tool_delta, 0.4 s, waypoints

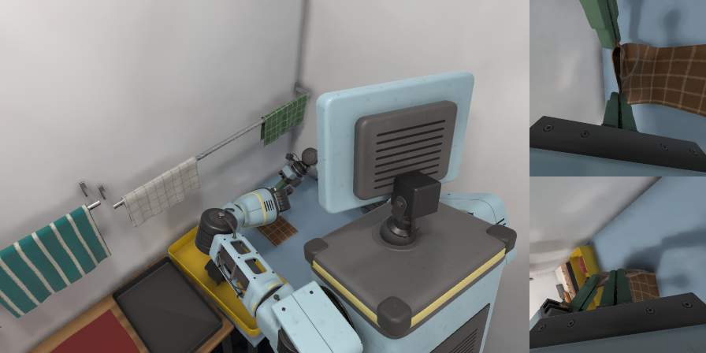R 62 984 924, -68 69 -25, 54 70 46, 2. L 3 988 852, -30 76 57, 35 64 -68, 2. Base. Camera 1099, 2 70 72, 100 -2 0

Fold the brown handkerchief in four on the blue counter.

R484509504500500500501 L503516499500500500502 B500500500
